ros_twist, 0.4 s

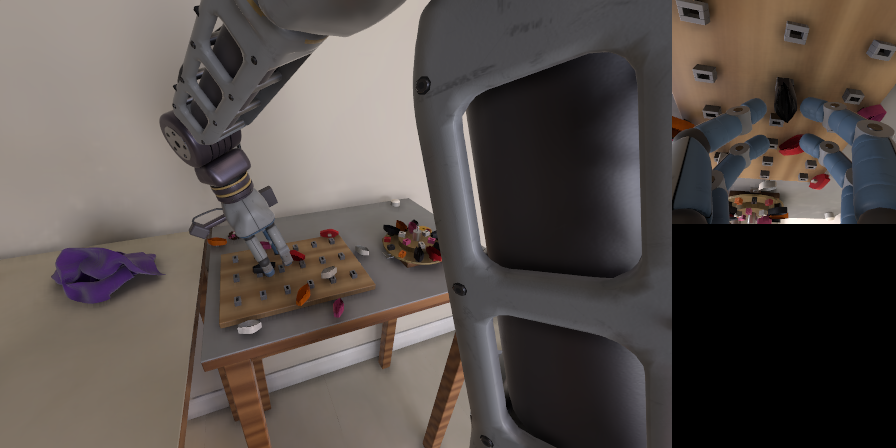R 773 133 41, 7 -29 -96, 98 22 1, 28, tips 19 -22 146, 18 22 146, -18 22 147, -18 -22 146. Base. Head -19 28. Camera 327 160 344, 83 -29 -47, -33 -94 0

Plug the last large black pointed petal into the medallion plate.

twist: {linear: {x: 0.000, y: 0.000, z: -0.004}, angular: {x: 0.00, y: 0.00, z: 0.00}}
gripper: {position: 0.021}
thumb: {thumb_x: 0.000, thumb_y: 0.010, thumb_z: 0.000}
index: {index_x: 0.000, index_y: -0.009, index_z: 0.000}
middle: {middle_x: 0.000, middle_y: -0.012, middle_z: 0.000}
ring: {ring_x: 0.000, ring_y: 0.013, ring_z: 0.000}
cmd_vel: {linear: {x: 0.000, y: 0.000}, angular: {z: 0.000}}
head: {pan: 0.00, tilt: 0.00}
